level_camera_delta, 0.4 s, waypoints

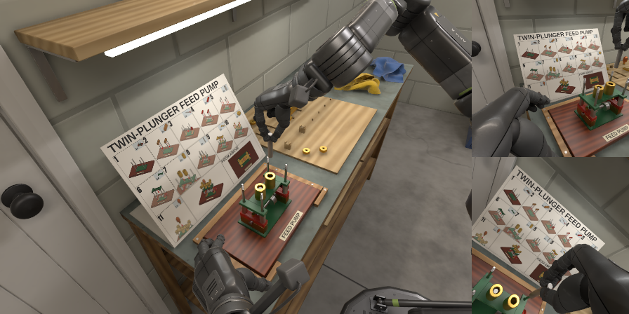R 47 362 484, -6 100 5, -81 -8 59, 1, tips 16 37 124, 23 50 125, 6 57 126, -10 43 56, -22 42 51. L -27 458 241, 29 79 54, 73 18 -66, 96, tips 15 12 123, 21 -106 124, 4 -106 125, -13 -107 122, -28 -104 102. Base. Camera 610, -5 65 75, 100 8 0

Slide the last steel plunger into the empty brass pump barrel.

R498533477499500500499t499509497i499498499m499492496r500499500l501499500 L500500500 B500500500
